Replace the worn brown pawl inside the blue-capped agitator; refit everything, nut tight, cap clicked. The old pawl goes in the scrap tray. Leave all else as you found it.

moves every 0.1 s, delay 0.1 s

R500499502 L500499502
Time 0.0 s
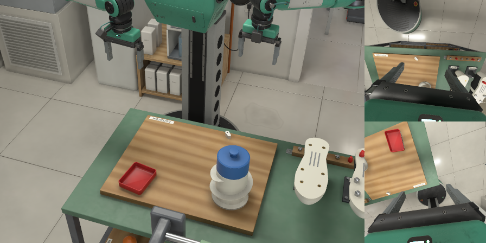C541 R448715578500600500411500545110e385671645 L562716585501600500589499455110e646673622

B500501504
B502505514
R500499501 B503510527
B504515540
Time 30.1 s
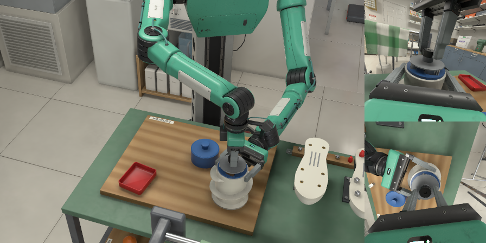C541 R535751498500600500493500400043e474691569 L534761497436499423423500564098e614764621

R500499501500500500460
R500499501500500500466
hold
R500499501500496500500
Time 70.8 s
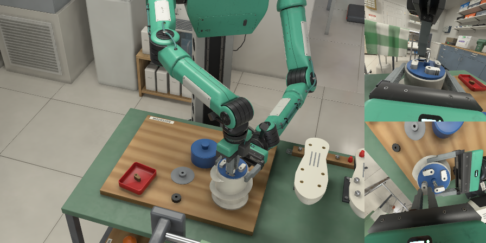C541 R533754490500600500566500575013e484694570 L534761497436499423423500564098e615764621

R499499502
hold
R499500502500499500500
R500500502500498500500
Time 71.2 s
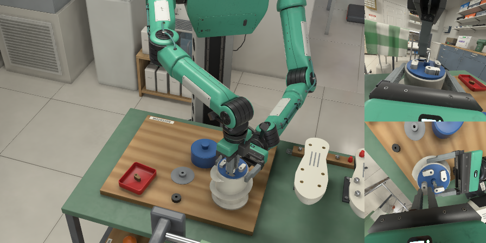C541 R533754490500600500566500575013e484694570 L534761497436499423423500564098e615764621

R500502503500498500500
R500504503
R500505502
R500506501
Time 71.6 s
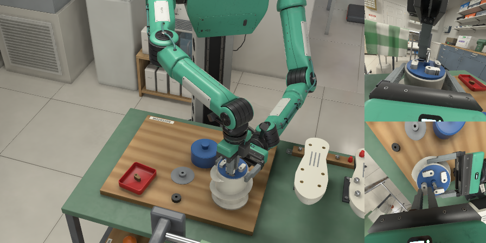C541 R533755490500600500565500576013e483694570 L534761497436499423423500564098e615764621

R500508502
R500511502
R500513502
hold
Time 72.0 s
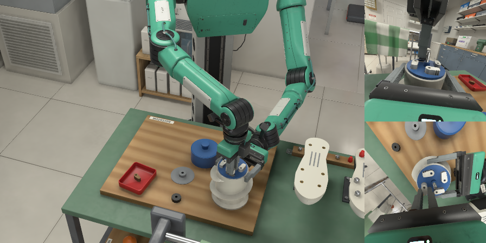C541 R533755490500600499564501576013e484695570 L534761497436499423423500564098e614764621

hold
hold
R499505502
R499499502
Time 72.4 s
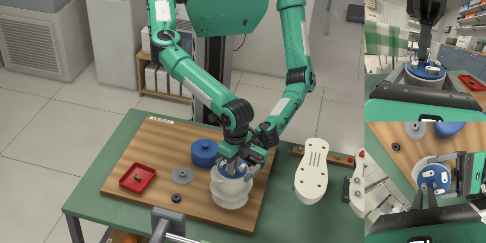C541 R534755490500600499564501577013e485695570 L534761497436499423423500564098e614764621

R499497501
R500495500
hold
R500499502
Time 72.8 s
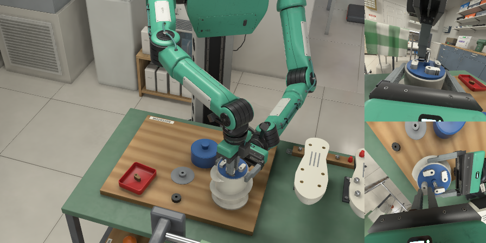C541 R534754490500600500564500576013e485694570 L534761497436499423423500564098e614764621

R500502502
R499504502
R500505502
R500506502
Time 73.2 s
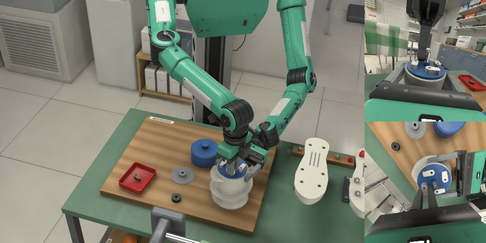C541 R533756490500600500564500576013e485695570 L534761497436499423423500564098e614764621

R500506502
R499505502
hold
R499501502
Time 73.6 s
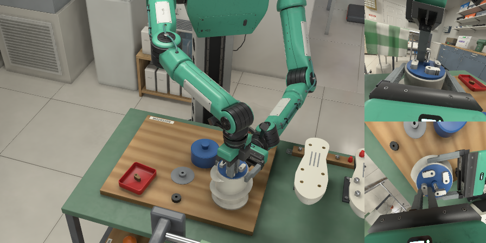C541 R534758490500600500564500576013e485696570 L534761497436499423423500564098e614764621

hold
hold
R499501502500500500510
R499501502500500500507
hold
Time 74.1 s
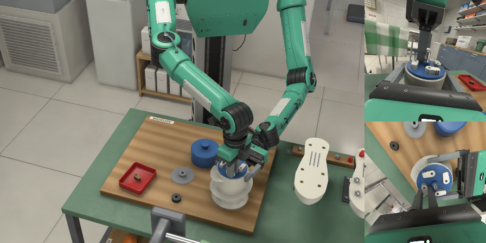C541 R533759490500600500564500576023e485696570 L534761497436499423423500564098e615764621

hold
R500495501
R500487501
R500478502
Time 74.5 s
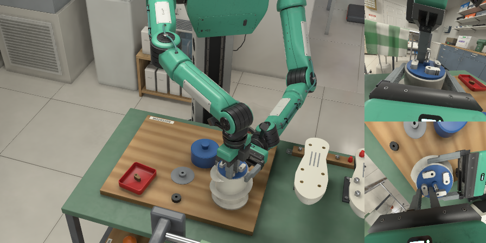C541 R533757490500600500564500576020e485695570 L534761497436499423423500564098e615764621

R499475502
R496474504
R491475509
R481485516
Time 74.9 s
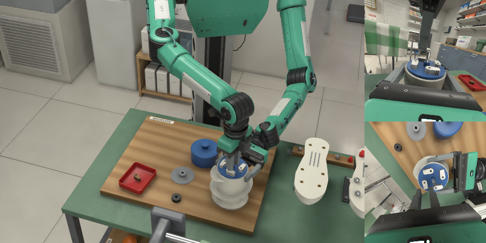C541 R533747491500600499564500576020e479690569 L534761497436499423423500564098e614764621

R469500524
R461514531501500500500
R459523534
R459528534
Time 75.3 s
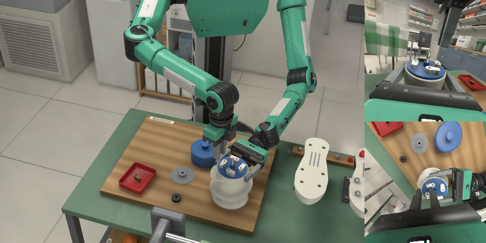C541 R519749501500600499564500576020e454692572 L534761497436499423423500564098e615764621

R460532533
R463536530
R467541527
R474545522
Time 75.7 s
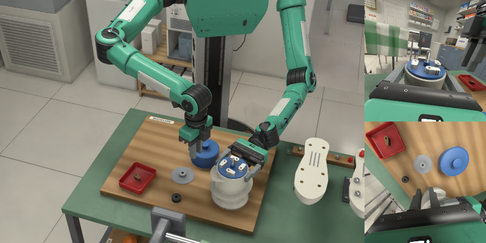C541 R503763515500600499564500577020e434699580 L534761497436499423423500564098e614764621

R482547516
R490542510
R495531505
R499518502e504505499
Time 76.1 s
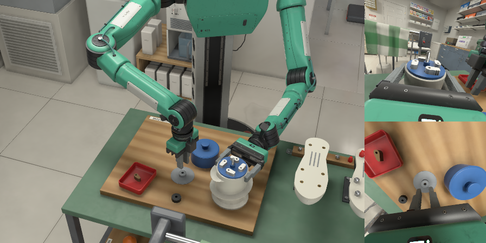C541 R496782521500600500564500577020e430707583 L534761497436499423423500564098e614764621

R500507501e504500498
R501500501e504501498
hold
hold
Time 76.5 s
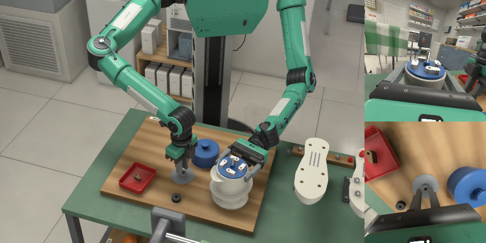C541 R496786521500600500564500577020e431707583 L534761497436499423423500564098e614764621

hold
hold
hold
R501499500
